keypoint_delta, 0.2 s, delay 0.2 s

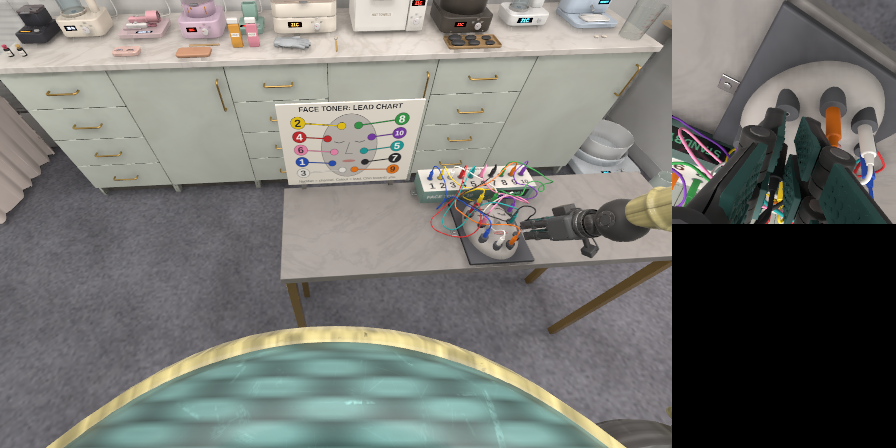R 530 700 504, -18 84 51, -95 -1 -33, 11. Base. Camera 809, 0 80 60, 100 0 0

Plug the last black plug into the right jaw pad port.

R499522499497499499506499503 B500500500
